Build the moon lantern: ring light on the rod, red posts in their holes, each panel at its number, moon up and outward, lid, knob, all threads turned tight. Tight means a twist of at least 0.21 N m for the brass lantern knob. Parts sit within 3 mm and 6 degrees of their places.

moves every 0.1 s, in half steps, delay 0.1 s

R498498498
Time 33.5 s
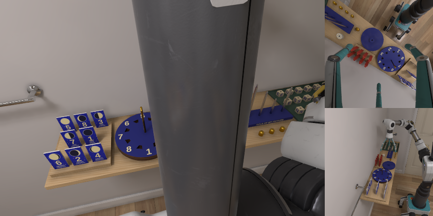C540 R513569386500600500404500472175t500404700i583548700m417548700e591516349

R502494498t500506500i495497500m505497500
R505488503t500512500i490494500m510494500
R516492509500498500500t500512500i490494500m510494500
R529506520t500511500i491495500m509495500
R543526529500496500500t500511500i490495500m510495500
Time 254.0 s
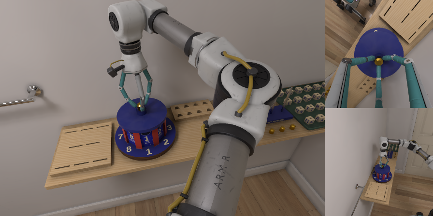C540 R473605386500600500466500594026t500480699i517510699m483509700e532551322

R498498498500502500500t500501500i499499499m502499499
R498498498500522500500t500507497i490494496m511494496
R498498498500548500500t500512495i483490493m519489493
R498496498502584498500t500513496e498492500
R496496497502612498500i482491494m516489494
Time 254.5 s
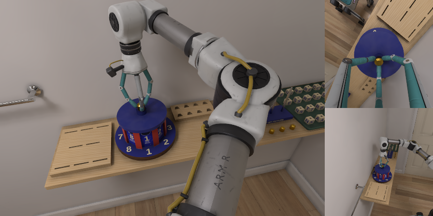C540 R473606386500600500476500597022t500482698i516508699m485509699e532551322

R496496497500632500500t500513496i481492493
R498496498500640500500m517489493
R498496498500642500500t500514496i482491493m518489493e498492500
R498496498500642500500i482491493m519489492
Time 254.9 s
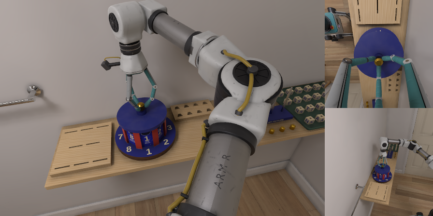C540 R473606386500600500544500590022t500482699i515508699m485508699e532550321

R498496498500642500500t500515495i481490493m519488492
R498496498500644500500m520488492
R498496498500644500500i480490492m520487492
R496496497502644500500t500515495m521487491
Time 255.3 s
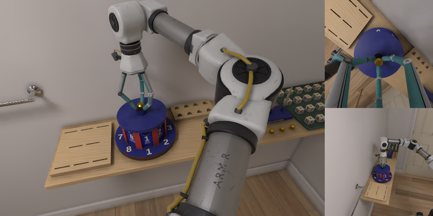C540 R473606386500600499596500529022t500482699i515508699m485508699e532549321

R498496498502642500500i479489492
R498496498500642500500t500516494i478488491m523486490e497488495
R498496498500642500500t500517494i477487490m524485489
R498496498500642500500
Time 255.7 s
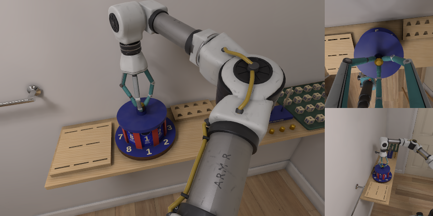C540 R473606386500600500586500450021t500483698i514509699m485509699e532548320

R498496498500642498500
R498496498500644500500
R498496498500644500500e494488499
R498496498500644500500
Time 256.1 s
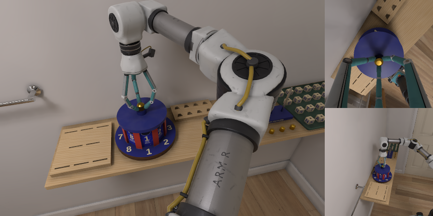C540 R473606386500600500522500402021t500483698i515509699m485509699e532546320

R498496498500642500500
R498496498500642500500
R498496498500642500500
R498496498500642500500
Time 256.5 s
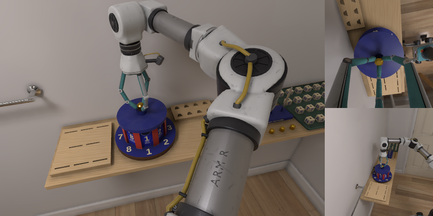C540 R473606386500600500443500418021t500483698i515509699m486509699e532544319

R498496498500644498500i476488490m522484490e495486497
R498496498500644500500
R498496498500644500500
R498496498500638500500
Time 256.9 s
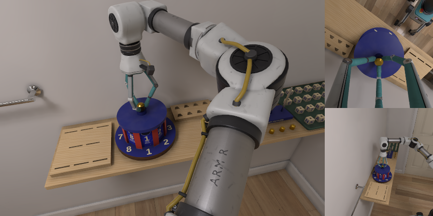C540 R473606386500600500401500486021t500483698i515509699m486508699e531542318

R498496498500622500500
R498496498500598500500
R498496498500562500500
hold
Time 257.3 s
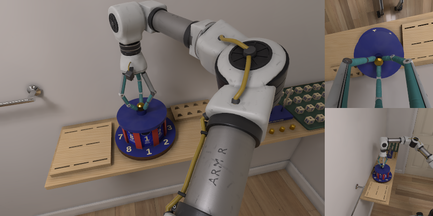C540 R473606386500600500417500555021t500483698i515509699m485508699e531540318

hold
hold
hold
Rt500513496i481491493m517489493
R498496498500494500500t500504499i494497498m506496498
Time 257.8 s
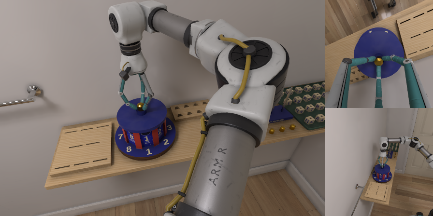C540 R473606386500600500425500566021t500483698i515509699m485508699e531540318

R498496498500484500500t500499500i501500500m499500500
R498496498500468500500t500499500i501501500m499501500
R498496498500442500500t500499500i501501500m499501500e498502502
R499496496500418500500t500498500i502501500m499501500
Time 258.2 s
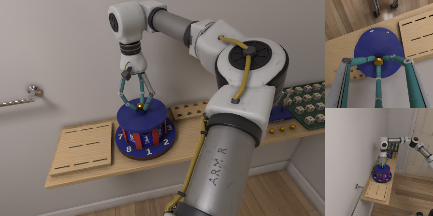C540 R473606386500600500418500557026t500480699i516510699m483509699e531540318

R499496496500390500500m499501500
R499496496500372498500m499501500
R498498498500358498500i502501500m498502500
R498498498502354500500t500499500m498502500
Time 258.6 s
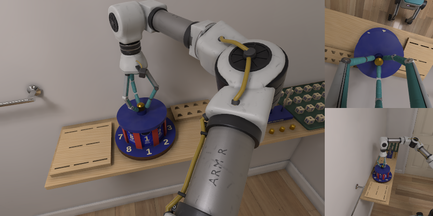C540 R473606386500600500400500498029t500478699i518511699m482510699e531541318

R498498498500352500500e501512504
R501498496500352500500t500499501
R499496496500352500500m499500500
R496498497500352500500
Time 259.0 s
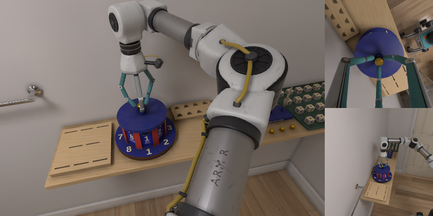C540 R473606386500600500436500423033t500477699i520512699m480512699e531543319

R498498498500354500500
R498496498500354500500
R499496496502352500500e499508504
R498496498502352500500
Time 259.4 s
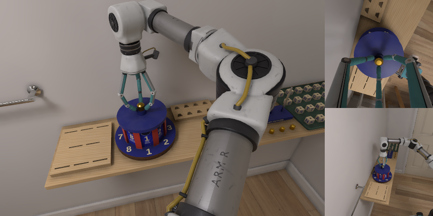C540 R473606386500600500515500401033t500477700i520512699m480511699e532546320

R498496498502352500500
R498496498500352500500
R498498498500352500500
R498498498500352500500
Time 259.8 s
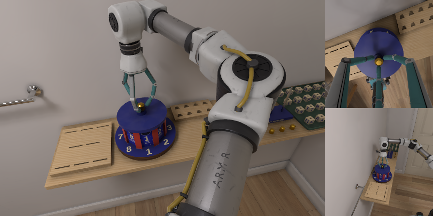C540 R473606386500600500585500447033t500477700i520512699m480511699e532547320

R499496496500352500500e501510504
R499496496500352500500
R498496498500352500500
R498498498500354500500
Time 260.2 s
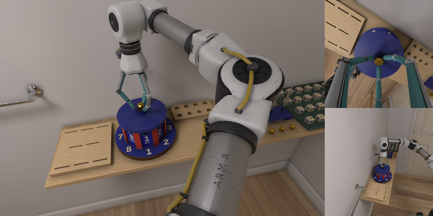C540 R473606386500600500596500529033t500477700i520512699m480511699e532548321

R498498498500354500500e500508502
R499496496500352500500
R499494496500352500500
R498496498500356500500
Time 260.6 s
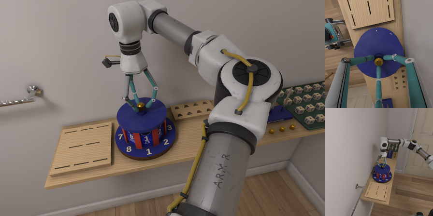C540 R473606386500600500542500591033t500477700i520512699m480511699e532550321

R498498498500374500500
R498498498500398500500
R498496498500436500500
R498496498500468500500
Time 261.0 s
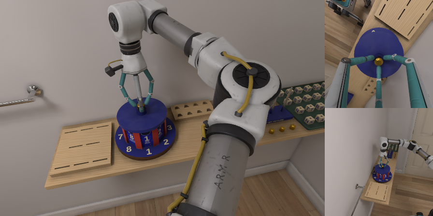C540 R473606386500600500473500596033t500477700i520512699m480511699e532551322

hold
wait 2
R499498496t500503500i498499500m502499500
R499500496t500506500i496498500m504498500
Rm504498500
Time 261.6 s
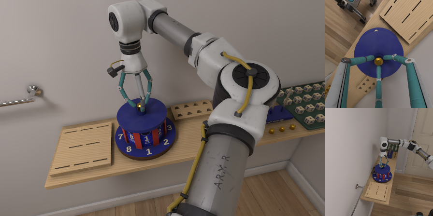C540 R473606386500600500465500594032t500478700i519511699m480511699e532551322

R498500498t500506500i496498500m504498500
Rt500500499i496497500m504498500e498494500
R498498498502504500500t500504499i497498499m504498499
R498498498502522500500t500512496i488493495m512493495
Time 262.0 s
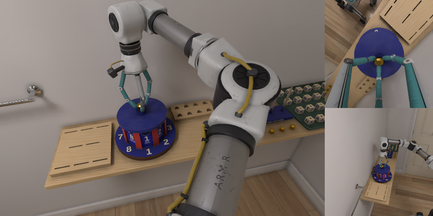C540 R473606386500600500465500594024t500482700i516510700m484509700e532551322

R498498498500548500500t500520493i480489491m521488491
R498498498500584500500t500521492i476487490m523486490
R498496498500614500500
R498496498500632500500
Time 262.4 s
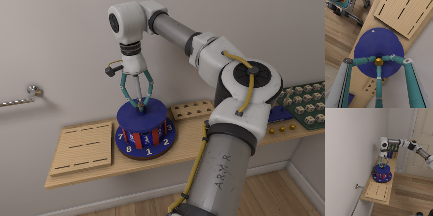C540 R473606386500600500487500599021t500483699i515508699m485509699e532550321

R498496500500640500500m522485490
R498496500500642500500e498492500
R498496498500644500500
R498496498500644500500
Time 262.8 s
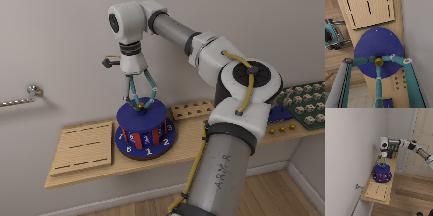C540 R473606386500600500560500580021t500484699i515509699m485509699e532550321

R498496498500644500500
R498496498500642498500
R498496498500642498500e498492498
R498496498500642500500
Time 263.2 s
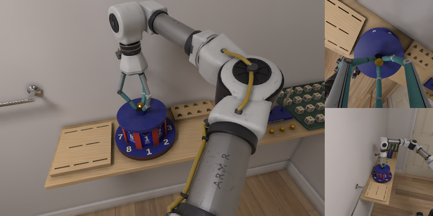C540 R473606386500600500600500509021t500484699i515509699m485509699e532549321

R498496498500644500500
R498496498500644500500
R498496498500644500500e498492498
R499496496500642498500
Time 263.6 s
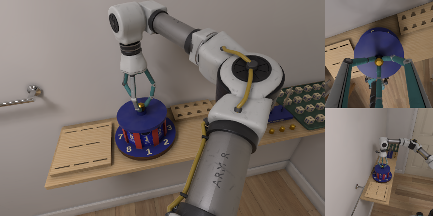C540 R473606386500600500575500433021t500484699i515509699m485509699e532547320

R499496496500642500500
R499496496500642500500
R499496496500644500500e496492499
R499496496500644500500t500518494m522484490
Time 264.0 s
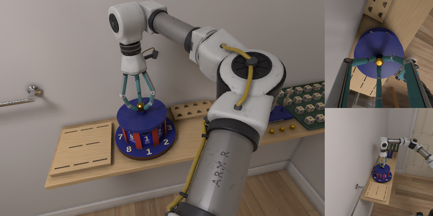C540 R473606386500600500502500400021t500484699i515509699m485509699e532546320

R496496497500644498500
R496496497500644500500
R496496497500642500500e494492501
R498496498500642500500
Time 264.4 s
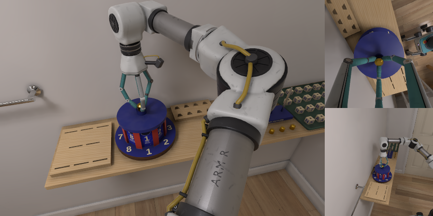C540 R473606386500600500428500431021t500484699i515509699m485509699e532544319

R498496498500642500500
R498496498500644500500e494488499
R498496498500640500500
R496496497500624500500
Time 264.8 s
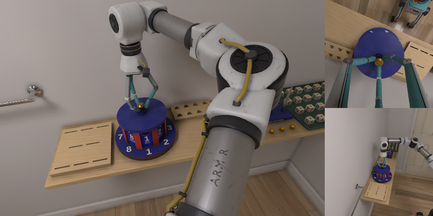C540 R473606386500600500400500506021t500484699i515509699m485509699e531542319

R496496497500598500500
R498496498500562500500
hold
hold
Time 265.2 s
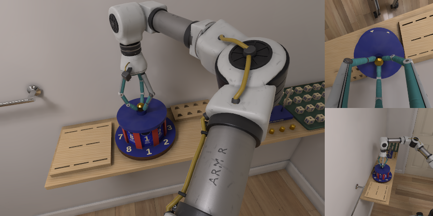C540 R473606386500600500422500563021t500483699i515509699m485509699e531540318

hold
hold
Rt500514496i482491493m516488493
R498496498500494500500t500505499i494497498m506496498
R498496498500484500500t500499500i501500500m499500500
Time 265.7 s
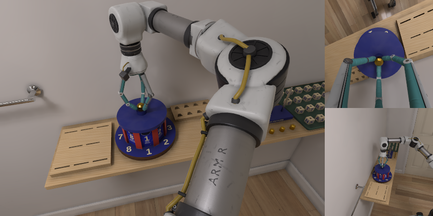C540 R473606386500600500425500566022t500483699i515509699m485509699e531540318

R498496498500468500500i501501500m499501500
R498496498500444500500t500499500i501501500m499501500
R498498498500418500500t500499500i502501500m499501500
R498498498502390500500t500497500i503501500m498502500e501510504
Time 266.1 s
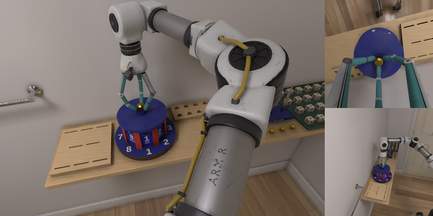C540 R473606386500600500412500548027t500480700i517510699m483510699e531541318

R498498498502370500500t500498499
R499496496502356500500
R499496496500352498500t500499500m499500500
R498498498500350498500m499500500
